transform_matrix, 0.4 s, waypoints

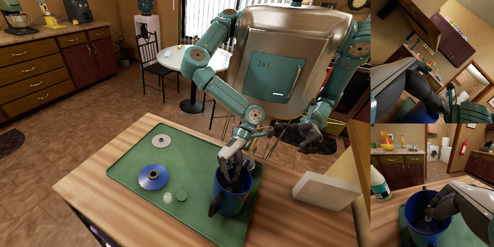R 524 -21 150, 44 38 -81, 65 -76 0, 0, tips 16 37 124, 16 57 126, 6 45 62. L 384 102 286, 57 -82 9, -81 -57 -12, 96, tips 15 12 123, 21 -106 124, 4 -106 125. Camera 900 -31 656, -70 -32 -63, -44 90 3
right matrix: 0.619 0.650 0.442 0.524 0.525 -0.760 0.383 -0.021 0.585 -0.005 -0.811 0.150; gripper: 0.000; thumb: 0.016 0.037 0.124; index: 0.016 0.057 0.126; middle: 0.006 0.045 0.062
left matrix: -0.147 -0.810 0.568 0.384 0.001 -0.575 -0.818 0.102 0.989 -0.120 0.085 0.286; gripper: 0.096; thumb: 0.015 0.012 0.123; index: 0.021 -0.106 0.124; middle: 0.004 -0.106 0.125

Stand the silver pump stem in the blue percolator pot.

right matrix: 0.619 0.649 0.442 0.524 0.525 -0.760 0.383 -0.021 0.584 -0.005 -0.812 0.150; gripper: 0.008; thumb: 0.015 0.031 0.125; index: 0.015 0.063 0.126; middle: 0.006 0.045 0.064
